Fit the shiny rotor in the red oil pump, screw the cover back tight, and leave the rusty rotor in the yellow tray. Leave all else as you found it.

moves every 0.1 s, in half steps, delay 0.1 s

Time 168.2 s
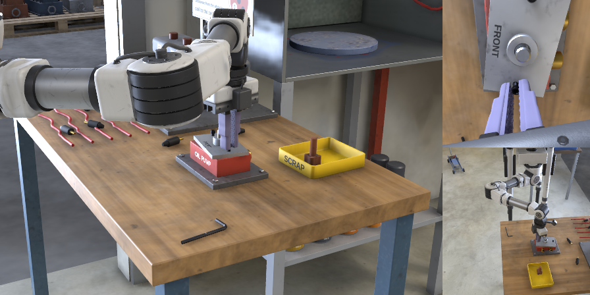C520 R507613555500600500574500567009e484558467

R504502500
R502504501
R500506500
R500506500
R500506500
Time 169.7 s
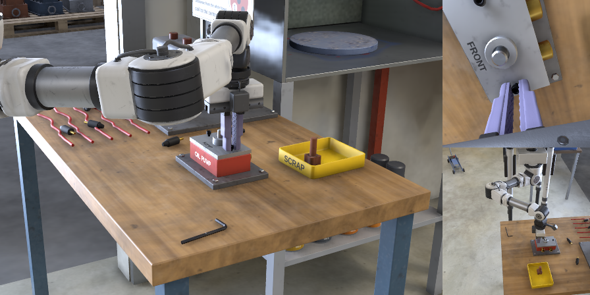C520 R508614555500600500598500521009e485557467

R501502498500618500500
R501502498500620500500
R503502499500620500500e498492499
R503502499500620500500
R503502499500620500500
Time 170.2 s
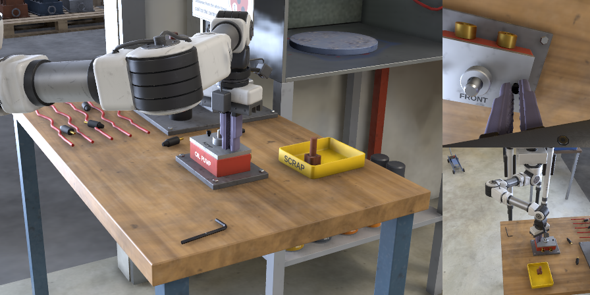C520 R507614555499600500559501420009e484554467

R503502497500620500500
R503502497500622500500
R503502497500622500500
R503502497498620499500
R503502497498620499500
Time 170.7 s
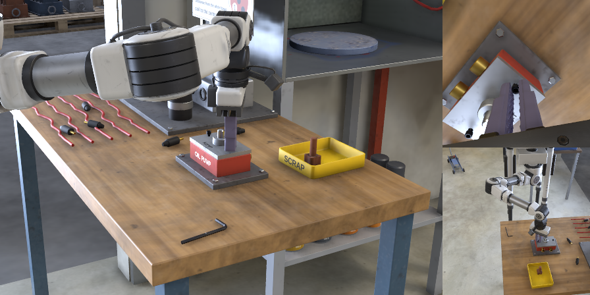C520 R507614556500600501460500408009e483548468

R504500495498620499500e497480503
R504500495500622500500
R502498494500622500500
R502498494500614500500
R502498494498574499500
